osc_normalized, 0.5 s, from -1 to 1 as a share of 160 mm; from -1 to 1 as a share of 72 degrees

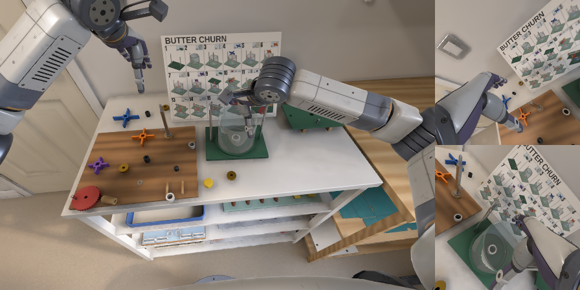R 558 -120 117, 0 0 -100, 96 26 0, 96, tips 15 -33 110, 21 126 111, 4 126 112, -12 126 109, -30 122 88. L 610 136 256, 0 0 -100, -100 0 0, 96, tips 15 12 123, 21 -106 124, 4 -106 125, -13 -107 122, -28 -104 102. Base. Head -6 51. Camera 126 -8 531, 63 -7 -77, -11 -99 0

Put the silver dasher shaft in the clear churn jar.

[0.000, 0.000, 0.000, 0.000, 0.000, 0.000, -1.00, 0.000, 0.000, 0.000, 0.000, 0.000, 0.000, 0.000, 0.000, 0.000, 0.000, 0.000, 0.000, 0.000, 0.000, 0.000, 0.000, 0.000, 0.000, 0.000, 0.000, 0.000, -0.50, 0.000, 0.000, 0.000, -0.035, 0.000, 0.000, 0.011, 0.366, -0.295, 0.016, 0.413, -0.333, 0.044, 0.415, -0.232, 0.000, 0.000, 0.000, 0.000, 0.000]
